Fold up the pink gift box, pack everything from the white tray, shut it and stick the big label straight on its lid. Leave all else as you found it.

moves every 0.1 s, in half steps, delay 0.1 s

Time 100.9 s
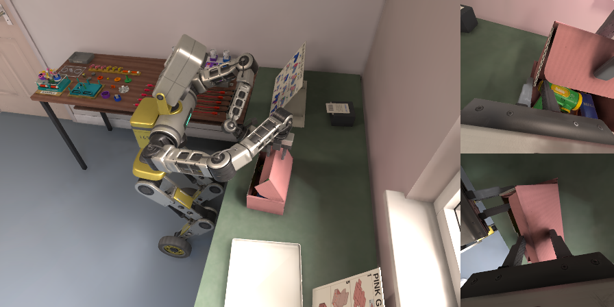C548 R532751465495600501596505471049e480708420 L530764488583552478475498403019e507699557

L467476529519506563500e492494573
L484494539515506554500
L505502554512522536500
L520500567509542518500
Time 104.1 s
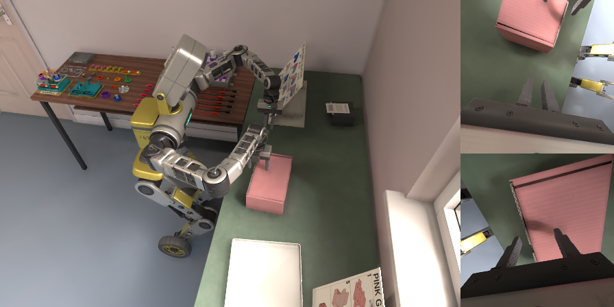C548 R516770469506600498596493473051e475715408 L530759516493595470402499519018e501711597

R496460408499506478500
R498478387498508474500
R497482382497508472500
R496482384497508472500
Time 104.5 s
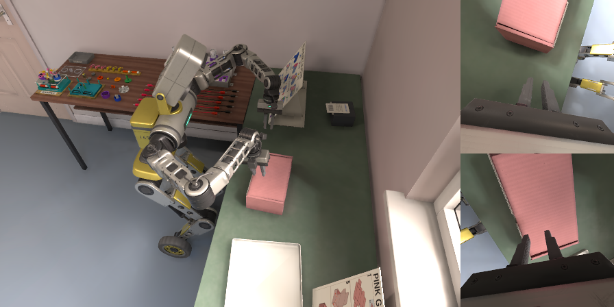C548 R515762449522598496592478468030e462711395 L530759516493595469402499519018e500710597

R496482384496508475500e399514441
R497482382496508475500
R497480382497508472500
R494480382497508472500
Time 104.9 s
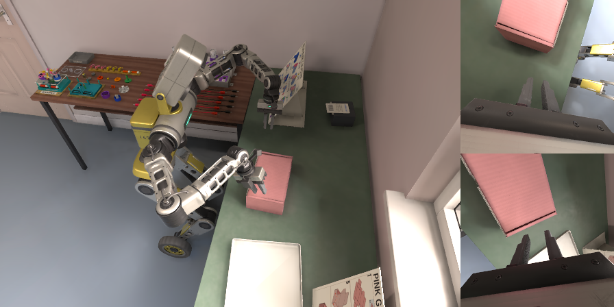C548 R514758424540591493584460464030e441715382 L530759516493595469402499519018e500710597

R495482389496508475500
R497490432496506485500
R499496476
hold
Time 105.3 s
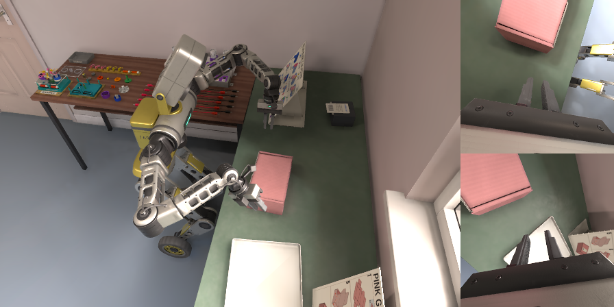C548 R513755405553584489576448461030e422721377 L529758516493595469402499519018e500710597

hold
hold
B500500505
B499500513
B498500523
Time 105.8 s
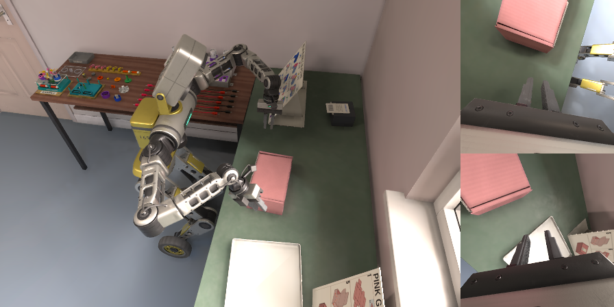C548 R514754406553584489576448461030e423721377 L530759517493595470402499518018e500710598

R501500502 L498500501 B497500533
B497500543
R501500502 L500500503 B496500551
R501500502 B496500558
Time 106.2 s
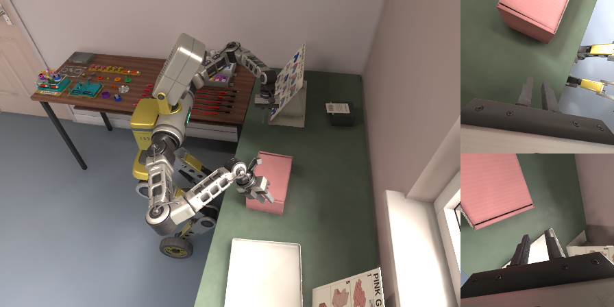C548 R522755416553584494579448468030e434721379 L527759528496595469400499509018e490710605

B495499564
R501500502 B495499570
B495500575
B495500578
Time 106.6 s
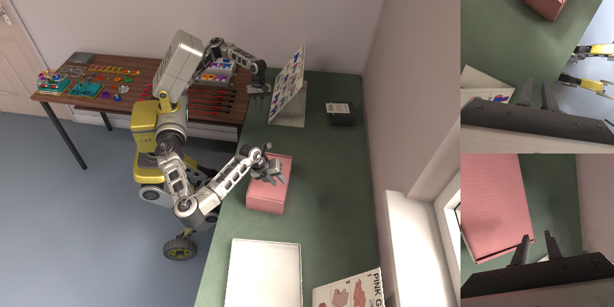C548 R536755438553584504584448484030e456721385 L519759549502595469400499490018e468710618

B494500581
L498500501502500499500 B494499582
L498500501 B494499582
B494500581
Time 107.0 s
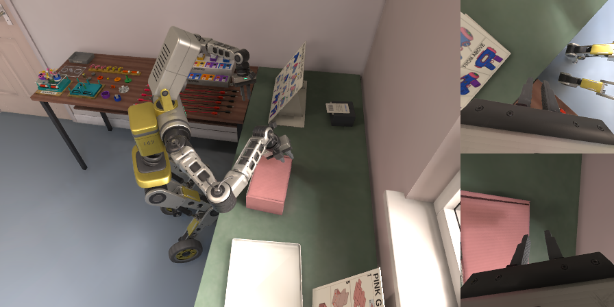C548 R547755469551584517585448504030e482721399 L504759573510595470406499467018e438710628

B494500578
L500500500 B494500574
B495499570
B496499564
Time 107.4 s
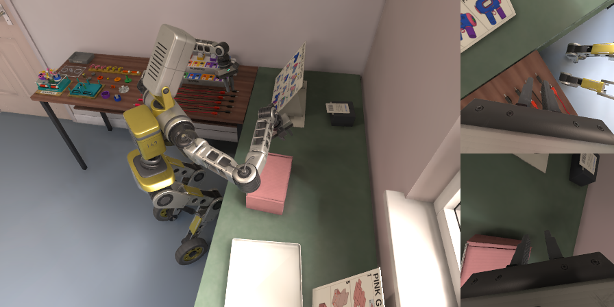C548 R549755501546584528582448524030e503721418 L484759593517595474416500446018e407710631

B496500557
L502500499 B496500549
B497500542
R500500497 B498500533
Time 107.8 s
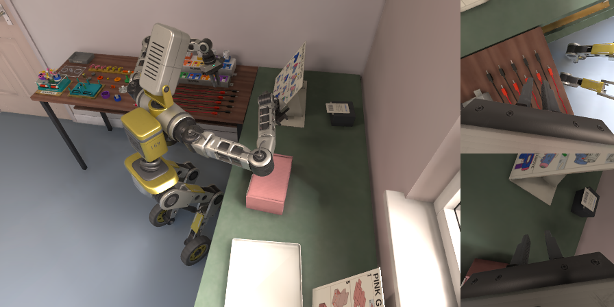C548 R547754525540584535576448538030e516721435 L466759604521595477427500432018e384710628

B499500523
B499500513
R500500497 L503500498
hold
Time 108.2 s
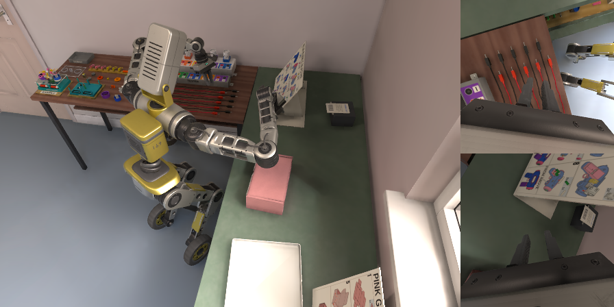C548 R544754535537584538573448543030e520721443 L458759607522595479432500426018e374710625

hold
hold
hold
R546506501521508484500
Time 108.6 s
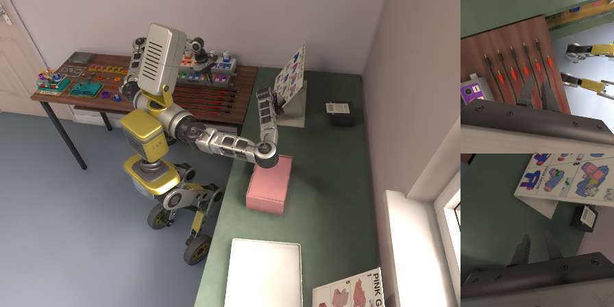C548 R544754535537584539573448543030e520721443 L459759607522595479432500427018e375710625

R590512500542516469500
R609516499551520462500
R606512501550520460500
R602514509545516464500
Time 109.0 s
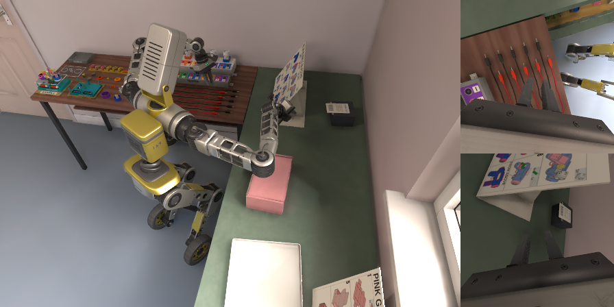C548 R562757535558561554563424517030e516725436 L459759607522595479432500427018e375710625

R597518520537512473500
R593526538521506484500
R589532553
R588536564e542508591
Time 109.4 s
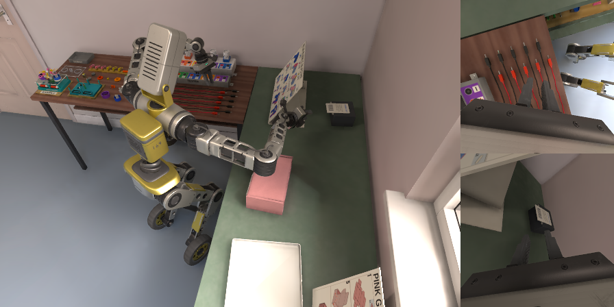C548 R583761541571538560550414495030e519728439 L459759607522595479432500426018e375710625

R587536567e537506597
R587534570e532510606
R582532566e522516603
R551526545e511514572
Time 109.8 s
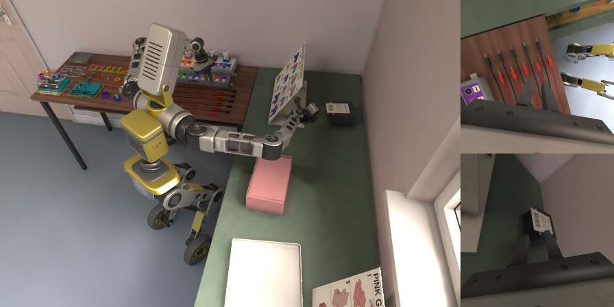C548 R601769555571538560550414495030e526730459 L459758607522595479432500426018e375710625

R522514519e503504535
R505504504502502499500
hold
hold
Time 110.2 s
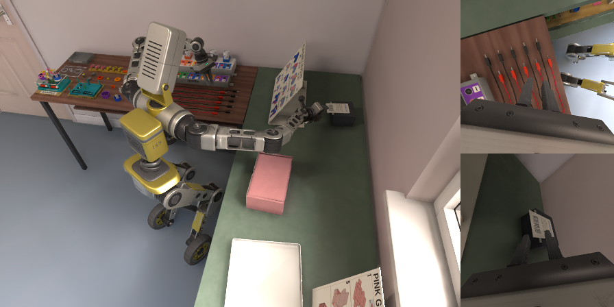C548 R606772559571537560550413494030e528732469 L459759607522595479432500426018e375709625

hold
R500498500
hold
R506508505
R519524516
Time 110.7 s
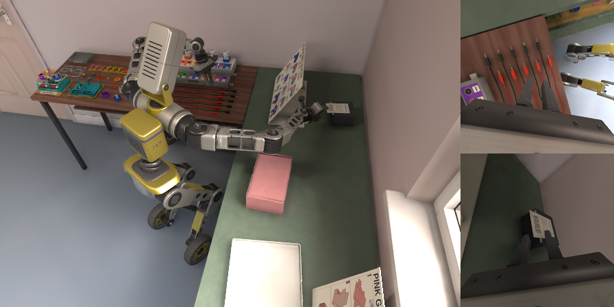C548 R606772559571537559550413494030e528732469 L459759607522595479432499426018e375710625

R529530526
R533520531
R528504524500500500492
R518492514
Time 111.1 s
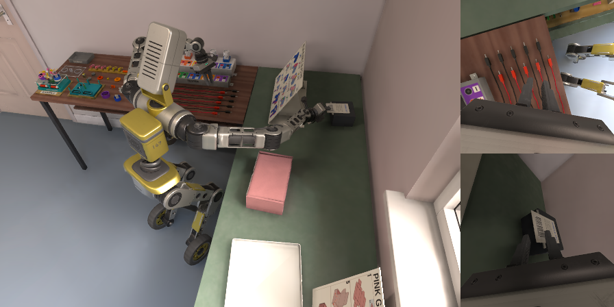C548 R611776564571537560550414494030e528735479 L459759607522595479432500426018e375710625

R509490506499500498478
R502494503
hold
hold
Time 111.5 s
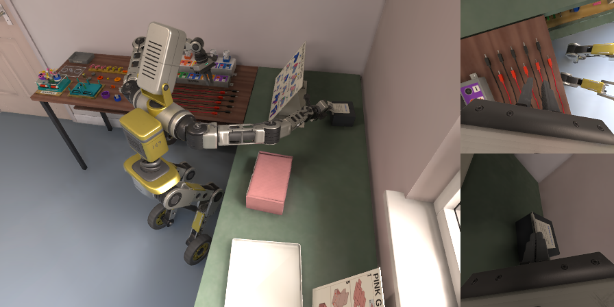C548 R614774566572536559549413494000e527733483 L459758607522595479432500427018e375709625

hold
hold
R496484501
R495456504499500506500
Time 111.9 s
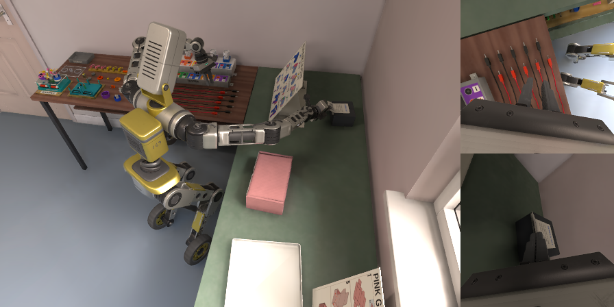C548 R614774566572536559549413494000e527733483 L459759607522595479432500426018e375710625

R495424504
R494412499
R488422487
R472438476
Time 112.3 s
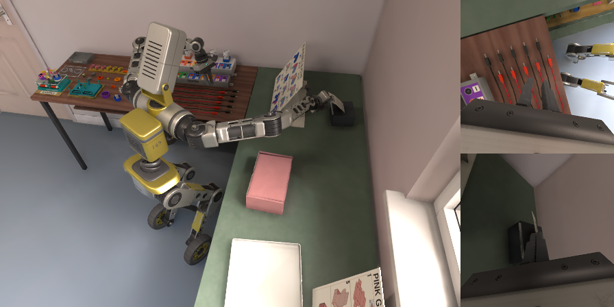C548 R613758566571538559550414495000e528721482 L459759607522595479432499426018e375710625

R447464459e496478418
R427482445
R415492436
R412494436
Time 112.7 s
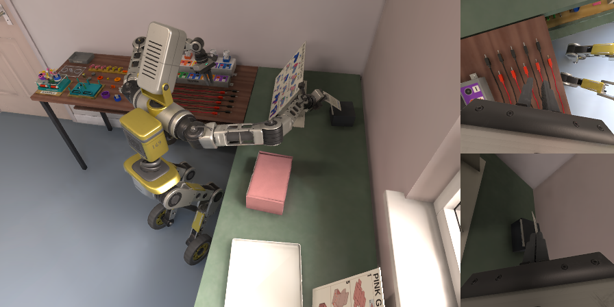C548 R601751556571538559551414495000e527716466 L459759607522595479432499427018e375709625

R412496436
R411496434
R413496433
R413498433
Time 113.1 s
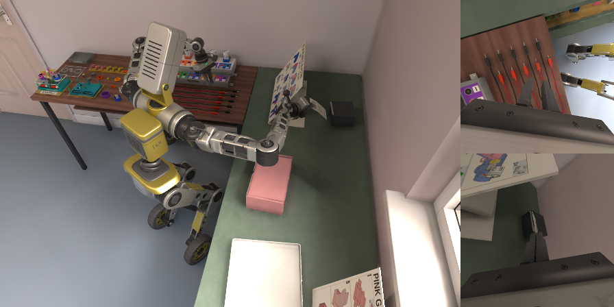C548 R582750542571538559551414495000e521720444 L459759607522595479432499427018e375709625

R412496436
R417496439
R449498461
hold
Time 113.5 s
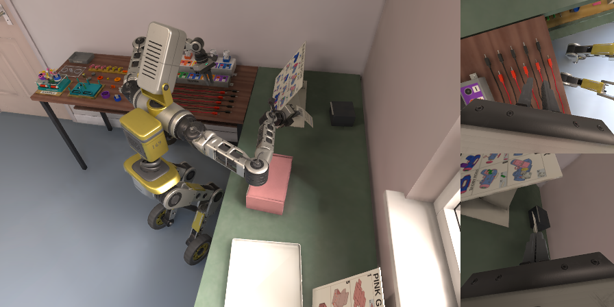C548 R564749529571538559550414494000e510726427 L459759607522595479432499427018e375709625

hold
hold
hold
hold
